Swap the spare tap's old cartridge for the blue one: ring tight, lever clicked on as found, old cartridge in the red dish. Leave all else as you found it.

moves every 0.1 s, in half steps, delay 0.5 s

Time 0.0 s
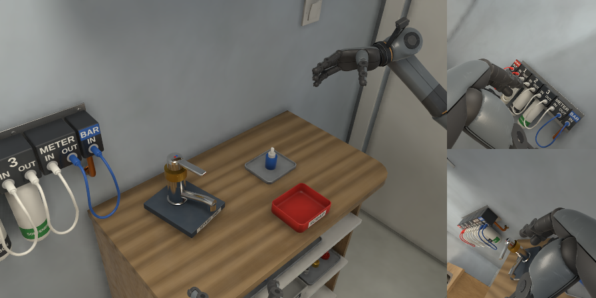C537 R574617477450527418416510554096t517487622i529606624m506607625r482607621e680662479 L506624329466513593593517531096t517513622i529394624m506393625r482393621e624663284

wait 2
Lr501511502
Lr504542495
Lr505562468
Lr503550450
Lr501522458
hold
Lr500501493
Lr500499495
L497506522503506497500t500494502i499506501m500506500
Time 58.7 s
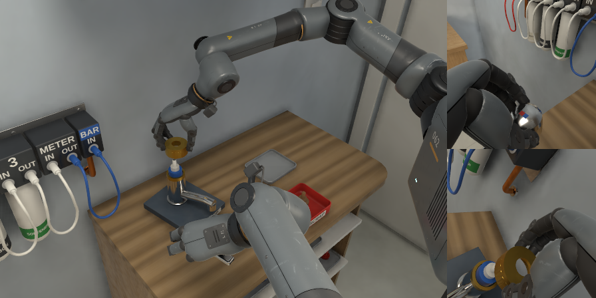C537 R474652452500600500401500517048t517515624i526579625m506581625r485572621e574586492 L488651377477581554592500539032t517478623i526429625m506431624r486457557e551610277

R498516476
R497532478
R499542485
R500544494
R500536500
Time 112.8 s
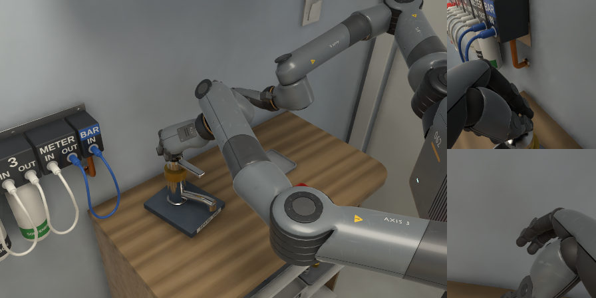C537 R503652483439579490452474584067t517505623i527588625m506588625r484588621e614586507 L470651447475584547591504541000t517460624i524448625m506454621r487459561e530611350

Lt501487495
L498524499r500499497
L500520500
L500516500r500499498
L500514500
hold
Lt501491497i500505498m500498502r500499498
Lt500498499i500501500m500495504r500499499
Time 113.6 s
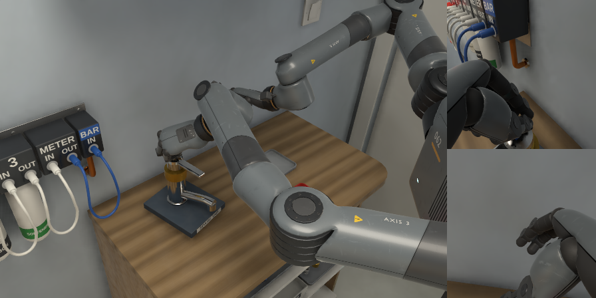C537 R503652483439579490452474584067t517505623i527588625m506588625r484588621e614586507 L469652447475584547591504541000t517459623i524449624m506455619r487459559e530611350

Lr500501501
L498514499t500498499r500502503
L498510499r500502504
L500508500
L500504500
L500502500r500500501
Li500502499
hold
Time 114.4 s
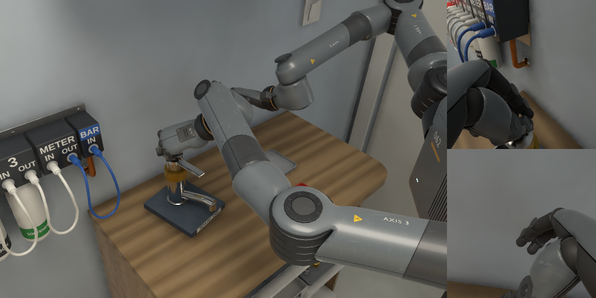C537 R503652483439579490452474584067t517505623i527588625m506588625r484588621e615586507 L469652447475585547591504541000t517460623i524448625m506455620r486458557e530611350

hold
L499500497
L501500498
L501498498
hold
L500498500
hold
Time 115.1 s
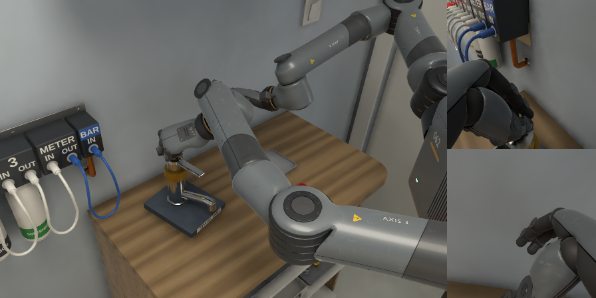C537 R503652483439579490452474584067t517505623i527588625m506588625r484588621e615586507 L470651447475585547591504541000t517461623i524449625m506454621r487459561e530611350

hold
hold
L501506498
L501512498m500500501
L500520500m500500501
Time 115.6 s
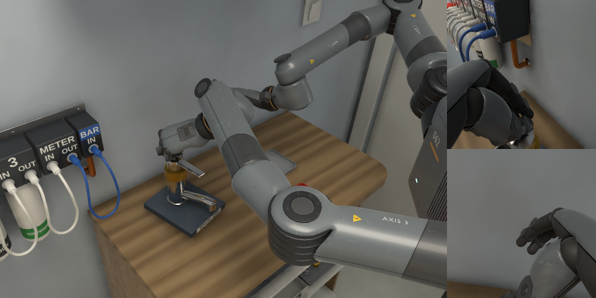C537 R503652483439579490452474584067t517505623i527588625m506588625r484588621e615586507 L470651447475585547591504541000t517460623i524449625m506451623r487459561e530610349

L497526501m500500501
L498528499m500499500
L500526500
hold
hold
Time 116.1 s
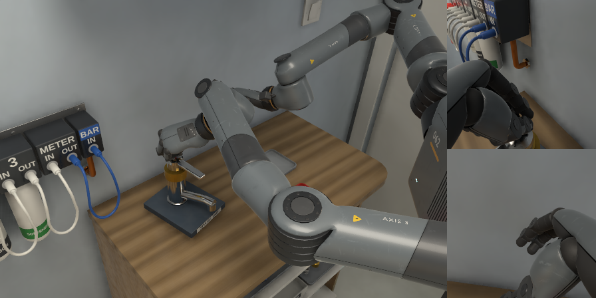C537 R503652483439579490452474584067t517505623i527588625m506588625r484588621e615586507 L470651447475585547591504541000t517460623i524449625m506451623r487459561e530610349

L500528500
L497532501m500499503
L497538501
L497540501
L499540502
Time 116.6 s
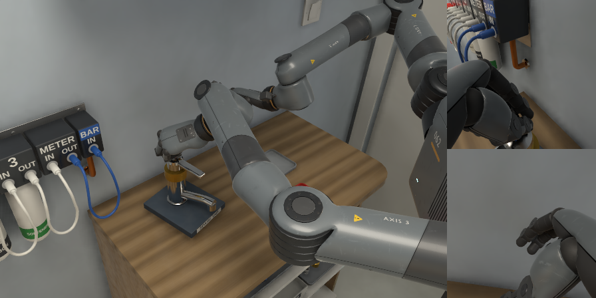C537 R503652483439579490452474584067t517505623i527588625m506588625r484588621e614586507 L469652447474584547591505541000t517460623i524449625m506452621r487459561e530611350

L499540502
Lt500496499
hold
hold
L499544502
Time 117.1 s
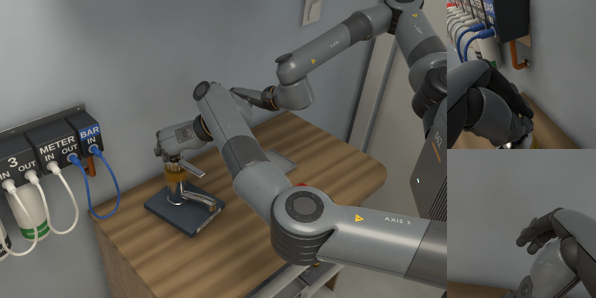C537 R504652482439579490452474584067t517505623i527588625m506588625r484588621e614586507 L468652447474584548591505541000t517461623i524449625m506454620r487459561e530611350

L497548501
L497552503m500495505
L497554503
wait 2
L501550503t500496499
hold
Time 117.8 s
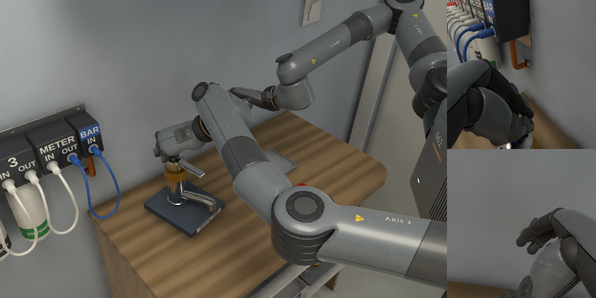C537 R504652482439579490452474584067t517505623i527588625m506588625r484588621e614586507 L467652447474584548591505541000t517461623i524449624m506457618r487459561e531611350

hold
L501552503
L499554502
L499554502
L499556502m500491509
L499556502
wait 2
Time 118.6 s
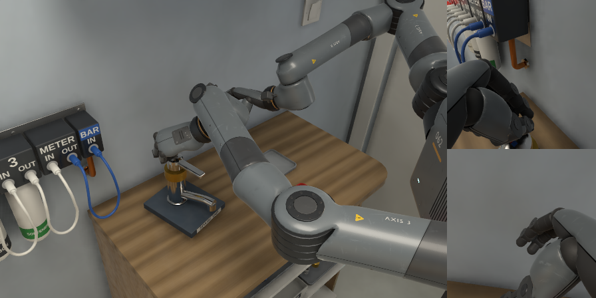C537 R504652482439579490452474584067t517505623i527588625m506588625r484588621e614586507 L466653447474584548591504541000t518461623i524449624m506459615r487459561e531611351

L504548501
L506542502
L508536501
L510528501
L513520500t500497499
L513514500
L508516501e501514498
Le501514503
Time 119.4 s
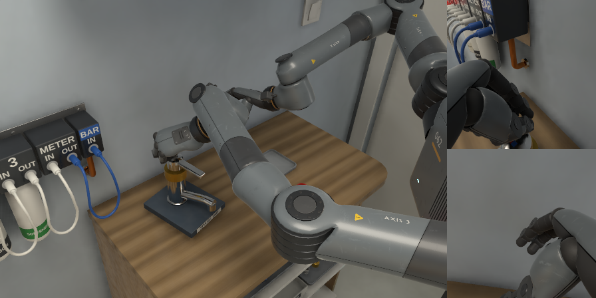C537 R504652483439579490452474584067t517505623i527588625m506588625r484588621e614586507 L467653447475584547591504541000t518461623i524449625m506459615r487459561e531611351

hold
hold
L504514501
L504510501
L504506501m500497503
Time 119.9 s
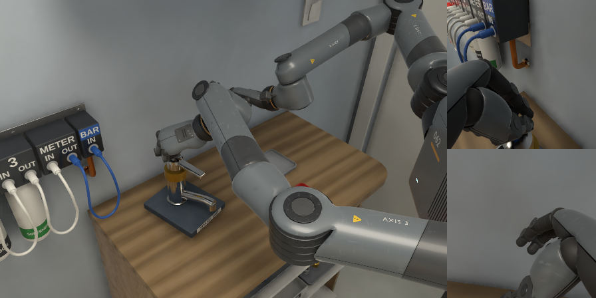C537 R503652483439579490452474584067t517505623i527588625m506588625r484588621e615586507 L468652447475585547591504541000t518460623i524448625m506454620r487459561e530611350

L502502501
L502500501
L500496500
L500492500
L500490500
hold
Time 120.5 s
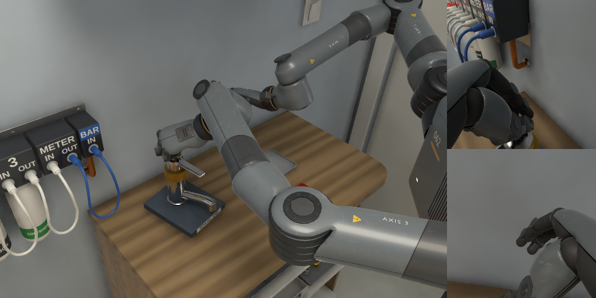C537 R503652483439579490452474584067t517505623i527588625m506588625r484588621e614585507 L469651447475585547591504541000t518460623i524448625m506453621r487459561e530611350

hold
hold
Lt500501499i500499500m500497501r500500501
Lt500513501i501487502m500484503r500500503
Lt500525501i502478501m500472502r500501505
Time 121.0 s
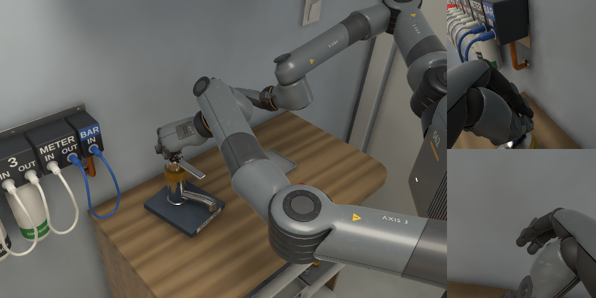C537 R503652483440579490452474584067t517505623i527588625m506588625r484588621e614585507 L469650447475585547591504541000t518460623i524448625m506451623r487459561e530610350

Lt500527500i502477500m500472500r500501505
Li502481499m500482499
Lr500500501
Lm500497500
Lt499500500
hold
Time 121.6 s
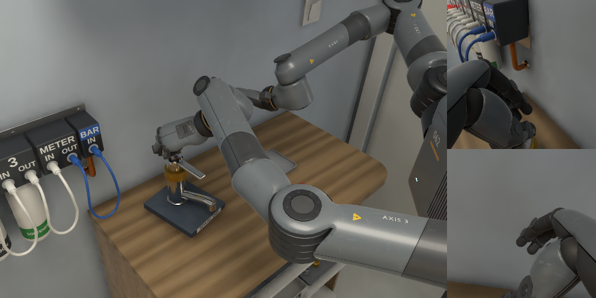C537 R503652483439579490452474584067t517505623i527588625m506588625r484588621e614585507 L469650448475585547591504541010t517467624i525441626m506441625r487459563e530610350

hold
L504498495502500501500
L508492488506502500500
L513492481509502499500
L515498480511502498500
L513510486510502497500
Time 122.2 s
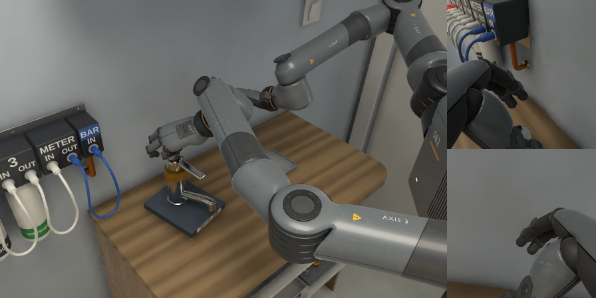C537 R503653483440579490452474584067t517505623i527588625m506588625r484588621e614585507 L469650447475585547591504541056t517490623i527417625m506417625r487460567e530610350

L508524496504502499500
L501534503
L501536504
L499532504
L499524502
